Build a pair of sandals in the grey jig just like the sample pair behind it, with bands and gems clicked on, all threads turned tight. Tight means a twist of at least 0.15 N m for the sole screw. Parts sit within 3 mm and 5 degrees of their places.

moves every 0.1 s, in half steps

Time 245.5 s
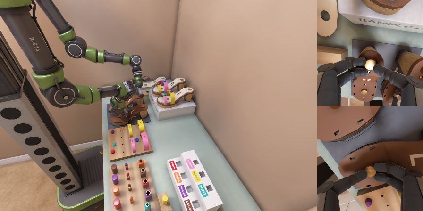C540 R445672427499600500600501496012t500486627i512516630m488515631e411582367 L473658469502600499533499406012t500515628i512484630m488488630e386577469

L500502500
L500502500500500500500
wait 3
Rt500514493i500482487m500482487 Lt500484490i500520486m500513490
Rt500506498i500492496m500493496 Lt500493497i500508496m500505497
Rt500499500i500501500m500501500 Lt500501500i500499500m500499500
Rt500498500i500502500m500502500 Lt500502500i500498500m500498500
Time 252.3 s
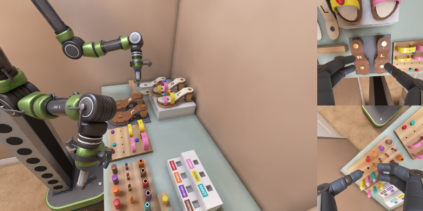C540 R457620309500600501532499595028t500476629i512522630m488522631e385582355 L474620453501600501512501401061t500539638i512462639m488462639e388576463

hold
hold
hold
hold
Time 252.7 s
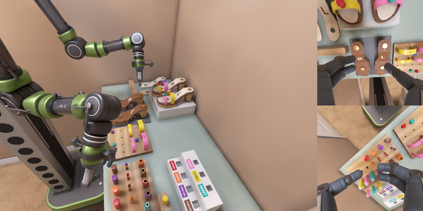C540 R460620310499600500532500595028t500476629i512522630m488522631e386582355 L476620454500600500512500401061t500539638i512462639m488462639e388576463

hold
hold
hold
hold
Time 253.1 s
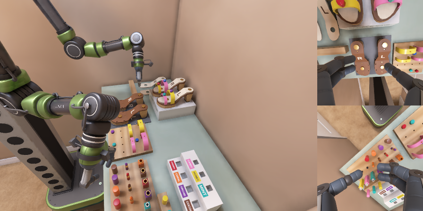C540 R459620310500600500532500595028t500476629i512522630m488522631e386582355 L476620454500600500512500401061t500539638i512462639m488462639e388576463

hold
hold
R498506500 L498506500
R498518500e500516500 L498518500e500516500
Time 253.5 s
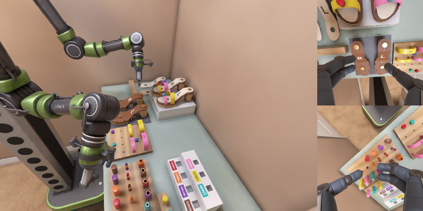C540 R459620310500600500532500595028t500476629i512522630m488522631e386582355 L476620454500600500512500401061t500539638i512462639m488462639e388576463

R498536500e500534500 L498536500e500534500
R498554500e498550500 L498554500e500550500
R498568500e498556500 L498566500e498556500
R498566500e498556500 L498566500e500556500
